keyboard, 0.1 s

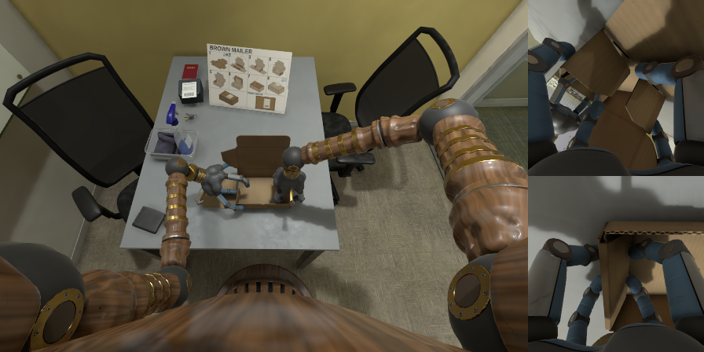R 102 971 428, 0 100 0, -71 0 70, 56, tips 0 -38 179, 38 0 179, 0 38 178, -38 0 179. L -104 949 438, 77 64 1, -64 77 -1, 74, tips 0 51 178, 87 0 179, 0 -43 179, -97 1 172. Base. Head 1 62. Camera 1004, 0 89 46, 100 0 0

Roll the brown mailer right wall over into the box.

L> z5 thumb 0 2 0 index -2 1 0 ring -1 0 -1
